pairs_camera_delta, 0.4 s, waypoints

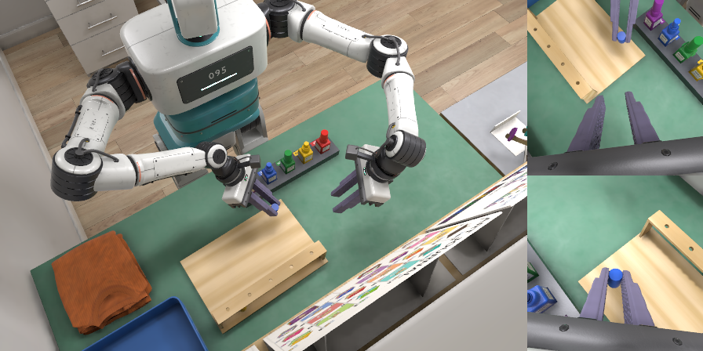R 26 86 1175, 58 52 63, -26 85 -46, 20. L 184 63 1074, -38 45 81, -3 -88 47, 33. Base. Camera 1178, -3 -47 -88

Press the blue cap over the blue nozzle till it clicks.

R: position x=-17 y=-91 z=+5 rotation rx=+2.3 ry=-9.9 rz=-31.2 grip=-20 | L: position x=+0 y=+0 z=+0 rotation rx=+0.0 ry=+0.1 rz=+0.0 | base forward=+0 left=+0 turn_left=+0.0
